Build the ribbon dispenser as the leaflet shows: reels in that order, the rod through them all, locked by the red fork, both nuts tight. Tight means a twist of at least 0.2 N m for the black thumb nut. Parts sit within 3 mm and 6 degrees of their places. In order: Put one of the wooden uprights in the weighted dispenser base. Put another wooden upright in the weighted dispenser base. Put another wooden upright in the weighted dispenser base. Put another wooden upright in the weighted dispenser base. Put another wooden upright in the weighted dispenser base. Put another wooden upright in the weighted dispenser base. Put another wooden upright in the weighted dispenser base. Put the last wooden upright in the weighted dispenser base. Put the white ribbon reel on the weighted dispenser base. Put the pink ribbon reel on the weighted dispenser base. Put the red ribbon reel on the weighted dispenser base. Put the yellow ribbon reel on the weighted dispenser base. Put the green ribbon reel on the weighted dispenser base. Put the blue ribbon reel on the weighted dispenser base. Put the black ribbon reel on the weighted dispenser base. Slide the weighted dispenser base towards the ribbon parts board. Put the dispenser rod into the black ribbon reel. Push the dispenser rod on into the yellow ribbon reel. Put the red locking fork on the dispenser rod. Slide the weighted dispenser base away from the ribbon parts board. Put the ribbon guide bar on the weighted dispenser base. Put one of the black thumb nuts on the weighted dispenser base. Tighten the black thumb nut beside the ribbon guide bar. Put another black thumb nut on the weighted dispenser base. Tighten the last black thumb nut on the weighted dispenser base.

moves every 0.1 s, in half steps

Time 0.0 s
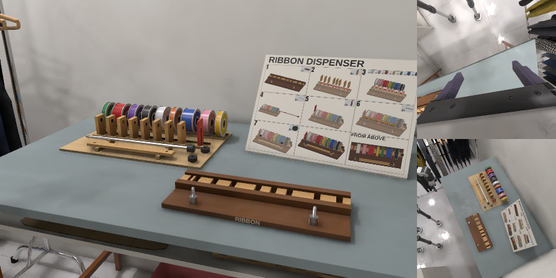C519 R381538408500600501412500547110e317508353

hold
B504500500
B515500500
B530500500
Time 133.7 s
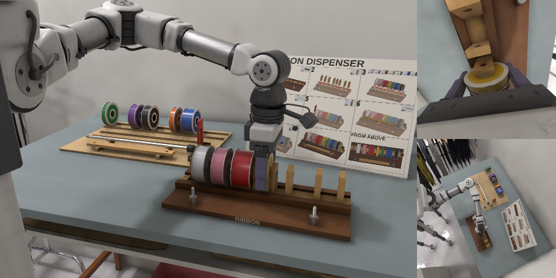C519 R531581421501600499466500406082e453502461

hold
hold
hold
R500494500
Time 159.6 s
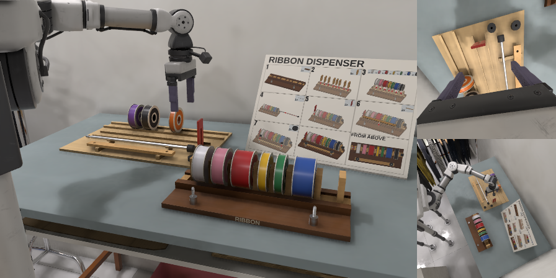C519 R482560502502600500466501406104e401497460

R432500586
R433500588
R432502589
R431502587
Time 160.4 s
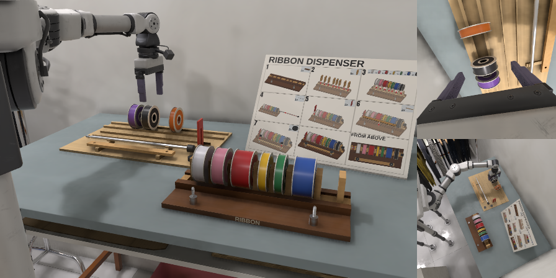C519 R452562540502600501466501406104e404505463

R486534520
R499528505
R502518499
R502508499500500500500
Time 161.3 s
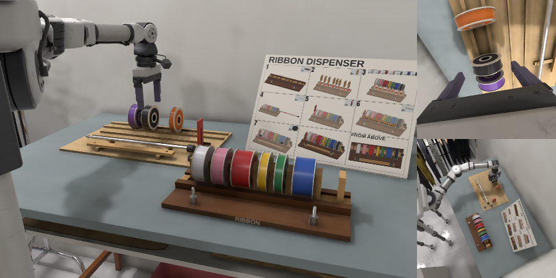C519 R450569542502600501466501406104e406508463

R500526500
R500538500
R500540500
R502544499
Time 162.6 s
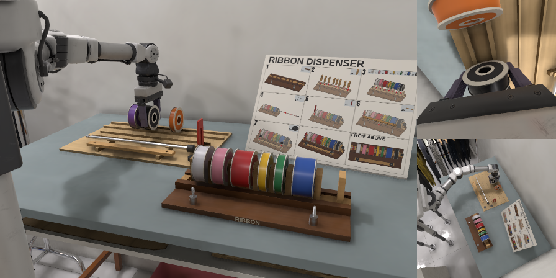C519 R450585543502600501466501406083e406516464

R500480500
R500458500
R500428500
R504404495
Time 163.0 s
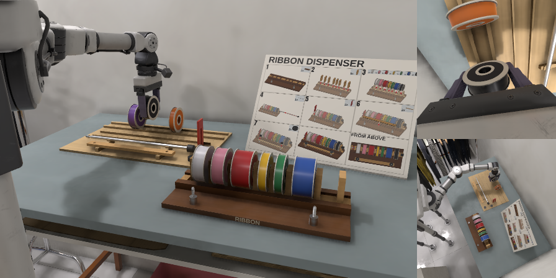C519 R450573542502600501466501406083e406512464

R521394476
R542402450
R563438426
R578474408
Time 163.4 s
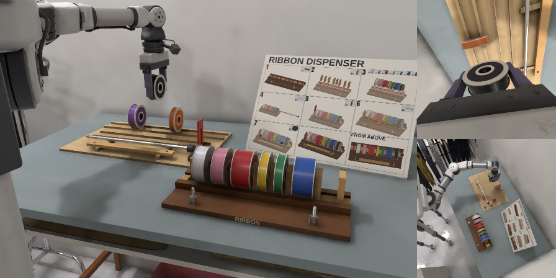C519 R460557530501600501466502406083e402500461

R585494399
R586498398
R586500398
R588500397
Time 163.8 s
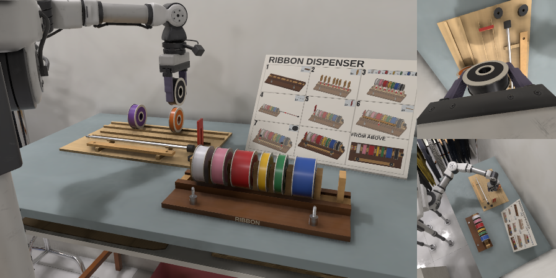C519 R476556511501600501466501406083e402496460

R588500397
R586500398
R586500398
R586500398
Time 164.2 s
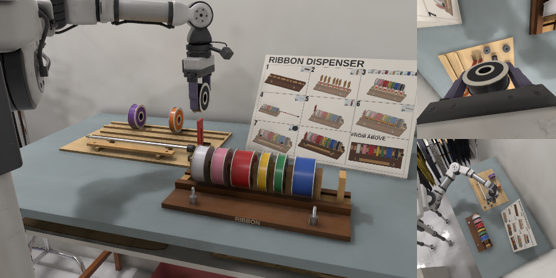C519 R497556486501600500466501406083e409494461

R586500398
R586498398
R586498398
R585500399
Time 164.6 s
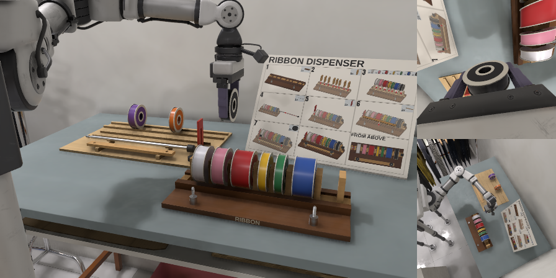C519 R516556464501600500466500406083e424491463

R585500399
R586500398
R586500398
R586500398
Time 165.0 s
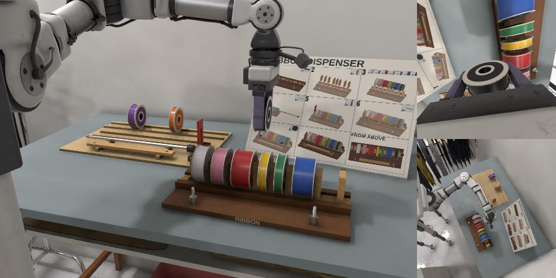C519 R534556443501600500466500406083e444490461

R585498399
R585500399
R585500399
R583502400502500499500
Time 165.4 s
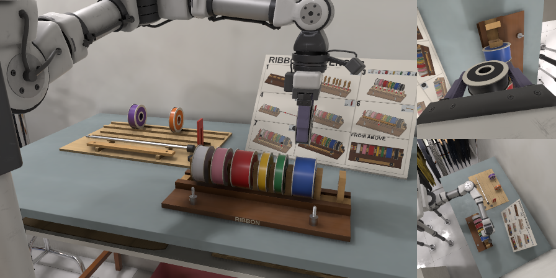C519 R553556421501600499466500406083e466491453

R568514418
R549530441
R527536470
R508532490
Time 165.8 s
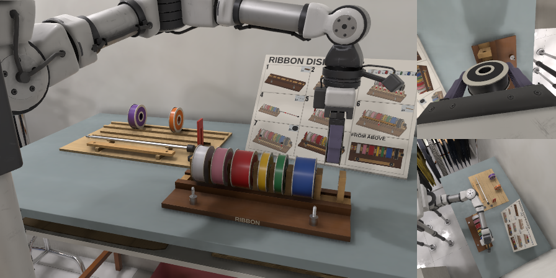C519 R562562410501600500466500406083e479494446

R500522500
R498512501
hold
R500502500
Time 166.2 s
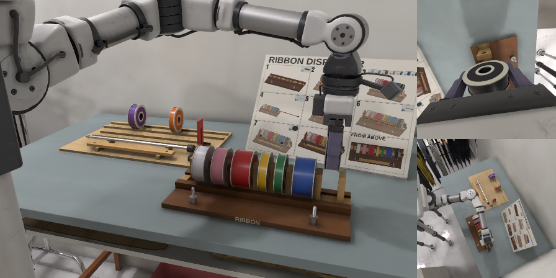C519 R562565410501600500466500406083e480496446

hold
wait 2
R500514500
R500528500
R500540500500502500500
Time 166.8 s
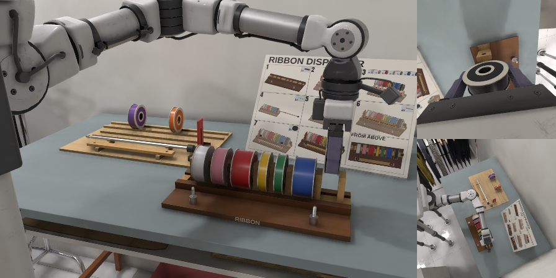C519 R562568410501600500466500406083e480497446

R500546500
R500550500
R500548500
R500536500
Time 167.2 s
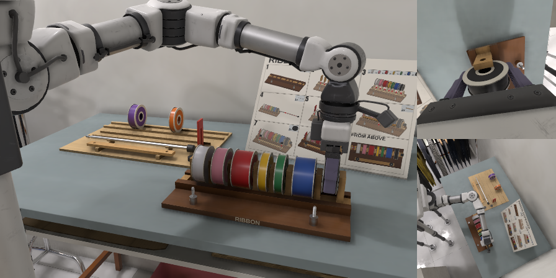C519 R562578410501600500465500406083e481502447

R500524500
R499512498
R500504500
hold
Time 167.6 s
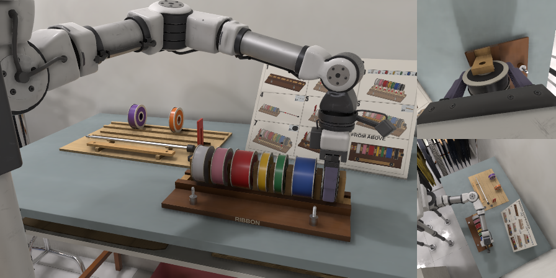C519 R562581410501600500465500406083e482504447

hold
R500502500500500500521
hold
hold
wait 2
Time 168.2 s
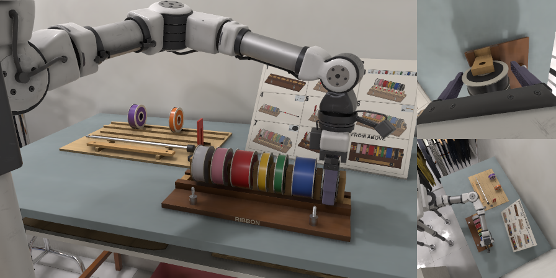C519 R562582410501600500465500406104e482504447

hold
R510498497
R524496490500500504500
R541496483502500508500
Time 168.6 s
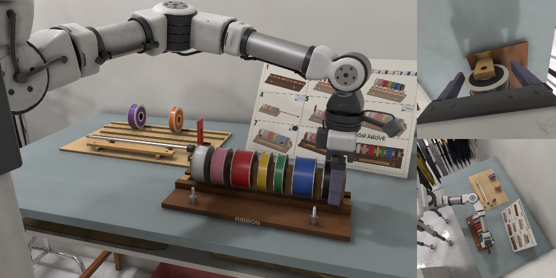C519 R565581409499600500466500406104e484504445

R555498479503500510500
R556508481505500513460
R544526484508500518460
R526536489508500518460
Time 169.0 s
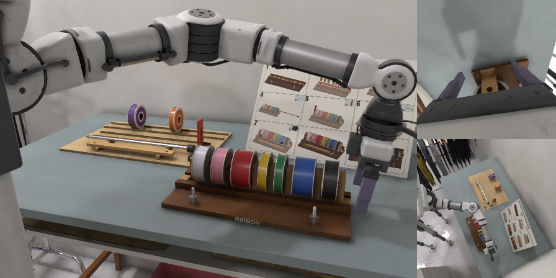C519 R576584405488599504466499406100e498509432

R511536496507500517500
R503526501506500510460
R500516500503500505473
R498508501502500503500
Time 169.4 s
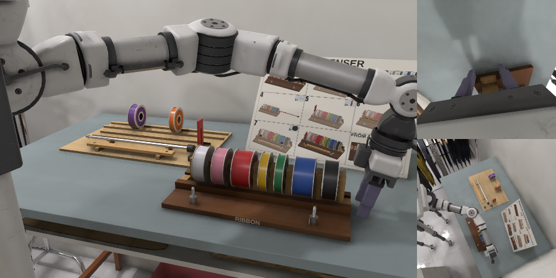C519 R576589405481598507466500406051e503513424

hold
hold
hold
R498500501
R495500503
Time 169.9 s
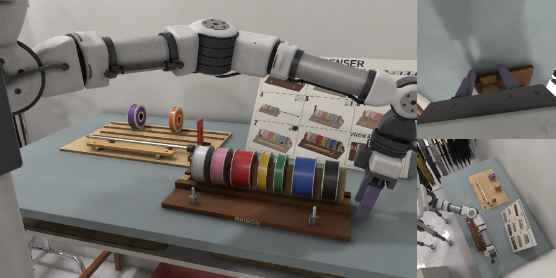C519 R576590405480598507466500406051e503513424

R493500504
R490500503
R490500503
R490500503
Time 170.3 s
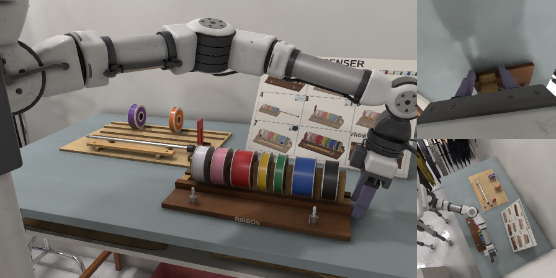C519 R574590405480598507466500406051e502513426

R490500503
R487500505
R483502507
R480502509
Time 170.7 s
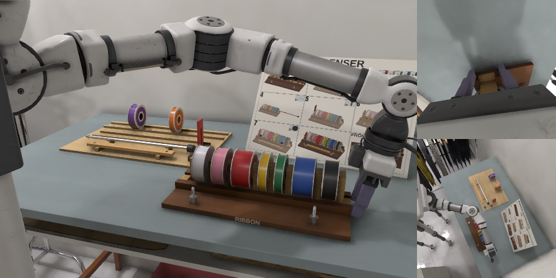C519 R574589405482598507466500406051e501512428

R478502510
R482502508
R483504507
hold
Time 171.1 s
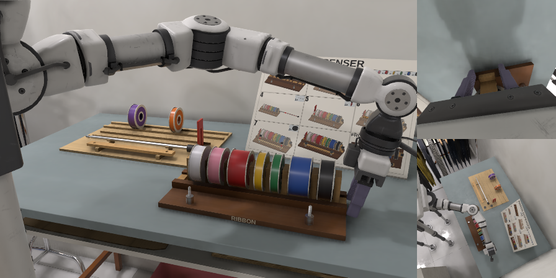C519 R572589406482598507466500406051e500511430

R486502508
hold
hold
hold
hold
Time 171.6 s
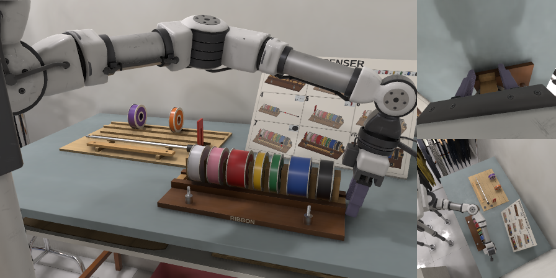C519 R572589406482598507466500406051e499511430

R477504511
R465504516
R457502518
R457500518
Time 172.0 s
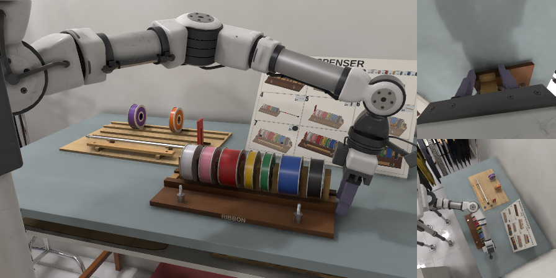C519 R567589408482598507466500406051e496510434

R457502518
R457502518
R456502516
R456502516
